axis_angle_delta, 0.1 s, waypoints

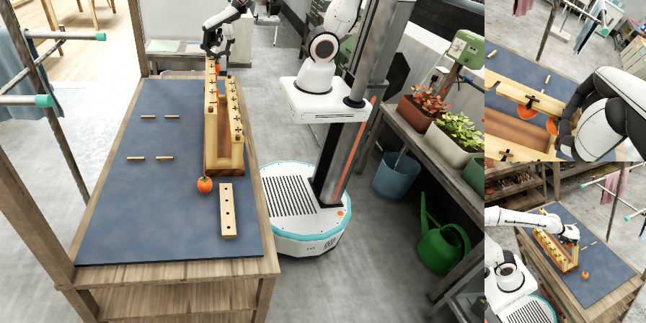R 476 -29 1058, 0 14 -99, 99 -17 -3, 0, tips 24 56 155, 27 75 157, 9 64 90, -14 61 80, -31 60 73. Base. Camera 564 1107 1484, -15 -75 -64, -99 14 6

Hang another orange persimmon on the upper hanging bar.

position: 0.9 0.2 0.1; rotation: -0.88 -0.07 -0.47 1.0; thumb: 0.1 0.6 -0.2; index: 0.1 -0.6 -0.3; middle: 0.0 0.0 0.0; ring: 0.0 0.0 0.0; little: 0.0 -0.1 0.0
base: 0.0 0.0 0.0
